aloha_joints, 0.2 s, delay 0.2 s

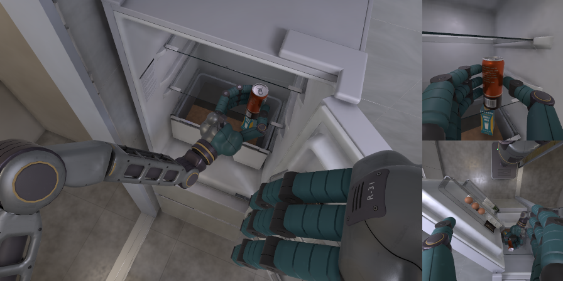R joints -23 6 0 65 -21 115 -75, 498 -243 1765, 0 0 -100, 0 100 0, 202, tips 0 -119 232, 37 116 235, 0 116 235, -37 116 235. L joints -1 56 9 98 -17 -59 72, 1007 -54 1346, 93 -36 6, -36 -93 1, 52, tips 0 42 232, 37 -38 234, 0 -39 235, -37 -39 234. Torso joints 293. Camera 404 -85 2126, 46 13 -88, 37 -93 6
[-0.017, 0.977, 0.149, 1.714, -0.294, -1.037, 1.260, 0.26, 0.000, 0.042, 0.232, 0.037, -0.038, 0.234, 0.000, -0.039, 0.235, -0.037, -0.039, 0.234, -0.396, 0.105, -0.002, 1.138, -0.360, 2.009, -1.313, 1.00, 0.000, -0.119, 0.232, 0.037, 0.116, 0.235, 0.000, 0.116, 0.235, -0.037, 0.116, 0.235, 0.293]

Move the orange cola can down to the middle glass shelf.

[-0.019, 1.056, 0.139, 1.518, -0.331, -0.925, 1.311, 0.19, 0.000, 0.030, 0.228, 0.037, -0.033, 0.233, 0.000, -0.032, 0.233, -0.037, -0.034, 0.233, -0.396, 0.104, -0.001, 1.136, -0.359, 2.012, -1.313, 1.00, 0.000, -0.119, 0.232, 0.037, 0.116, 0.235, 0.000, 0.116, 0.235, -0.037, 0.116, 0.235, 0.292]
